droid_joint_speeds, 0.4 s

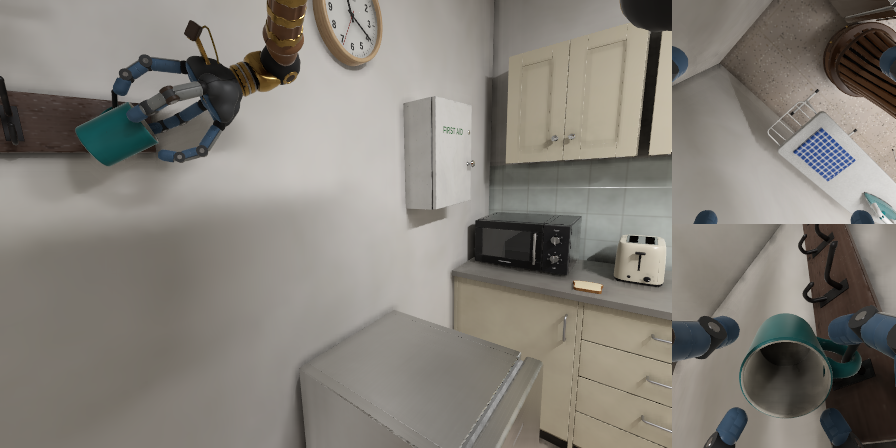R joints -68 109 106 101 139 87 162, 749 235 745, 34 84 -42, 92 -39 -2, 105, tips 0 -62 179, 62 0 179, 0 62 179, -62 0 179. L joints 72 114 -66 105 -60 104 -48, 563 381 888, 0 0 -100, 0 -100 0, 195, tips 0 110 179, 110 0 179, 0 -110 179, -110 0 179. Torso joints 727. Camera 104 395 633, 71 -68 -17, -70 -71 -6

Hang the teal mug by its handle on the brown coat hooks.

[-0.08, -0.07, -0.31, 0.34, 0.01, 0.39, 0.04, 0.46, 0.000, 0.000, 0.000, 0.000, 0.000, 0.000, 0.000, 0.000, 0.000, 0.000, 0.000, 0.000, 0.00, 0.00, 0.00, 0.00, 0.00, 0.00, 0.00, 0.00, 0.000, 0.000, 0.000, 0.000, 0.000, 0.000, 0.000, 0.000, 0.000, 0.000, 0.000, 0.000, -0.001]
